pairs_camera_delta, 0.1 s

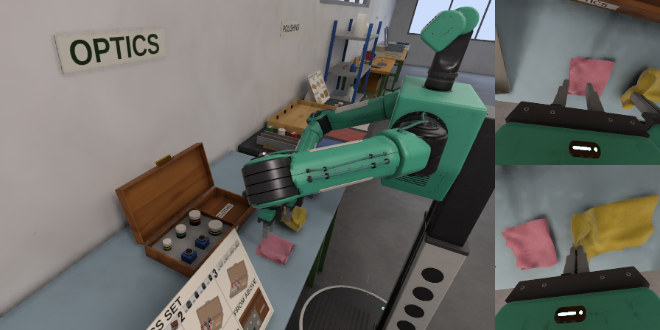R 167 212 1212, -7 87 48, 46 -40 79, 2. L 75 240 1074, -5 87 49, 45 -41 79, 33. Base. Camera 829, 6 -87 -48

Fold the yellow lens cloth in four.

R: position x=+4 y=-8 z=+1 rotation rx=+0.0 ry=+0.0 rz=+0.0 grip=-2 | L: position x=+0 y=+0 z=+0 | base forward=+0 left=+0 turn_left=+0.0
